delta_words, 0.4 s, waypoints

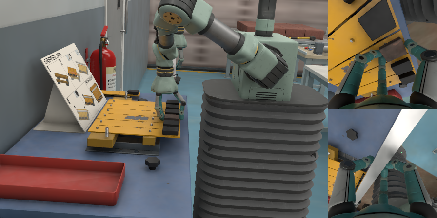R 66 333 1696, 0 100 -1, 100 0 -5, 21, tips 0 -30 147, 9 10 142, -7 10 142. L 22 437 1309, 3 100 0, 100 -3 -5, 38, tips 0 63 147, 9 -5 147, -7 -5 147. Base. Camera 516, 2 30 95, 100 -5 0

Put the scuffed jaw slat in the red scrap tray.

R up 2 tipaway 0 close 15t500536480i500477493m500477493 L right 1 down 3 near 1 tipaway 0 open 1t500460494i465520468m532519468 B500500500
